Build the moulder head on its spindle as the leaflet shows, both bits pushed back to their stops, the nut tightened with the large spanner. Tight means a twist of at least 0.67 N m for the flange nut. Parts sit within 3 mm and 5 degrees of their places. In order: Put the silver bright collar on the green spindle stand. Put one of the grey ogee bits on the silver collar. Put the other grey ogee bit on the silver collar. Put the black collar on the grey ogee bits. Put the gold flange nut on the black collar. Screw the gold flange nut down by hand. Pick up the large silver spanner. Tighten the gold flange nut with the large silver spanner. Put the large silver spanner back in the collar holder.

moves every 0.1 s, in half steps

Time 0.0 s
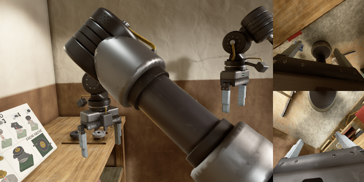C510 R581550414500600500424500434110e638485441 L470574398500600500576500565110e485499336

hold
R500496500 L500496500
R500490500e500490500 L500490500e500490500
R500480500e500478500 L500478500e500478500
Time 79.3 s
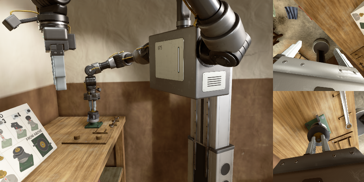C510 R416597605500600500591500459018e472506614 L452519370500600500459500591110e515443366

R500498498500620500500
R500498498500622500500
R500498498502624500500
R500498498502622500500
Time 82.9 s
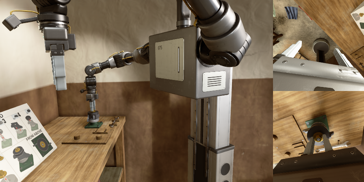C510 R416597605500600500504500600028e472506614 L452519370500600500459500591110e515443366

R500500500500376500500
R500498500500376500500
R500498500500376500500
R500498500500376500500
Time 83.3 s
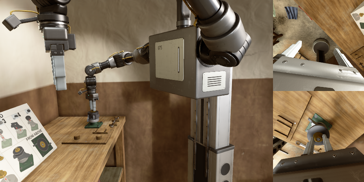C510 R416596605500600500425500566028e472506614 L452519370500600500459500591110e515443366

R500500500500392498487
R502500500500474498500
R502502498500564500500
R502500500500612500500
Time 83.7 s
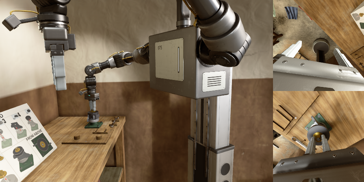C510 R416596605500600500424500566020e472506614 L451519370500600500459500591110e515443366

R502500500500622500500
R502500500500624500500e496496501
R500500500500622500500
R500500500500620500500
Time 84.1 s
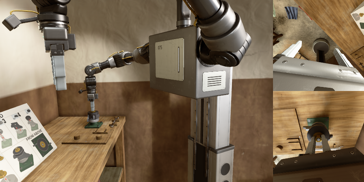C510 R416597605500600500503500600020e471505614 L452519370500600500459500591110e515443366

R500500500502620500500
R500500500502620500500
R500500500502620500500
R502500500502620500500
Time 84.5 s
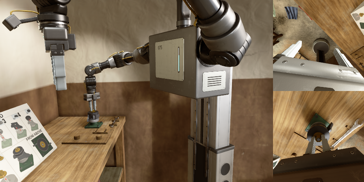C510 R416597605500600500579500561020e471506614 L452519370500600500459500591110e515443366

R502500500502622500500
R502500500500622500500
R502500500500620500500
R502500500500622500500
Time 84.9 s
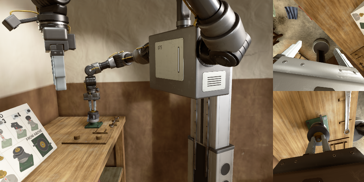C510 R416597605500600500598500479020e472506614 L451519370500600500459500591110e515443366

R502500500500622500500
R502500500502622500500
R502500500502620500500
R502500500500622500500
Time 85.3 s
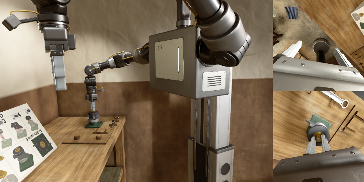C510 R416597605500600500545500411020e472507614 L451519370500600500459500591110e515443366

R502500500500614502500
R502500500500572500500
hold
R502500500500504500500
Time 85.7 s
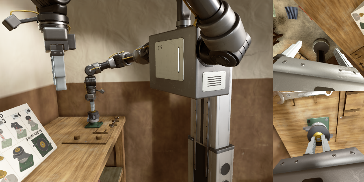C510 R416597605500600500504500400020e472507614 L451519370500600500459500591110e515443366

hold
hold
R502500500500452500510
R502500500500406500508
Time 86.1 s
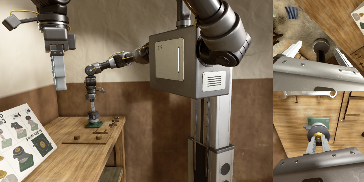C510 R416597605500600500515500401020e472506614 L452519370500600500459500591110e515443366

R500500500500382500500
R500500498500382500500
R498498498500382500500
R498498500500382500500
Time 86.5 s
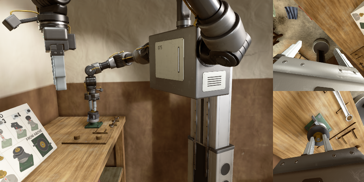C510 R416597605500600500590500455028e472506614 L452519370500600500459500591110e515443366

R500500500500382500500
R502500500500396500488
R500500500500466500500
R500498500502542500500
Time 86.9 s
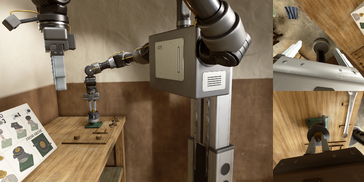C510 R416597605500600500600500505019e472506614 L452519370500600500459500591110e515443366

R500498500502584500500
R500500500500586500500
R500498500500556500500
hold
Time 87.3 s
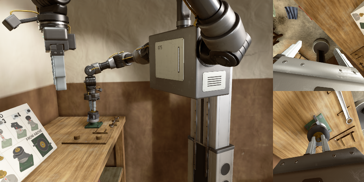C510 R416597605500600500589500453018e472507614 L452519370500600500459500591110e515443366

R502498500500504500500
hold
hold
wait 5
R502498500500518500500
